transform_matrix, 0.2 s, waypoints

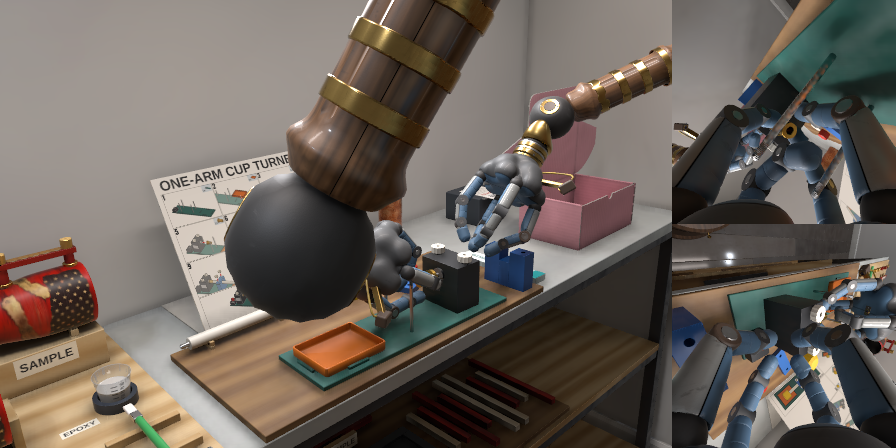R 506 -160 120, 4 71 -71, 74 46 50, 30, tips 0 -25 179, 25 0 179, 0 25 179, -25 0 179. L 513 -18 87, -2 -85 -53, 1 53 -85, 0, tips 0 30 179, 17 0 177, 0 26 114, -17 2 180. Base. Camera -145 686 515, 74 -59 -32, -63 -77 -5
right matrix: -0.675 0.737 0.038 0.506 0.538 0.457 0.708 -0.160 0.504 0.498 -0.705 0.120; gripper: 0.030; thumb: 0.000 -0.025 0.179; index: 0.025 0.000 0.179; middle: 0.000 0.025 0.179; ring: -0.025 0.000 0.179
left matrix: -1.000 0.008 -0.021 0.513 0.022 0.525 -0.851 -0.018 0.004 -0.851 -0.525 0.087; gripper: 0.000; thumb: 0.000 0.030 0.179; index: 0.017 0.000 0.177; middle: 0.000 0.026 0.114; ring: -0.017 0.002 0.180
base: 0.000 0.000 0.000

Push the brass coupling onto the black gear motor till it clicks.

right matrix: -0.680 0.732 0.034 0.506 0.537 0.466 0.703 -0.160 0.499 0.497 -0.710 0.120; thumb: 0.000 -0.026 0.178; ring: -0.026 -0.001 0.179
left matrix: -1.000 0.011 -0.019 0.512 0.022 0.524 -0.851 -0.018 0.001 -0.852 -0.524 0.088; index: 0.013 -0.001 0.175; middle: 0.000 0.026 0.113; ring: -0.013 0.001 0.177
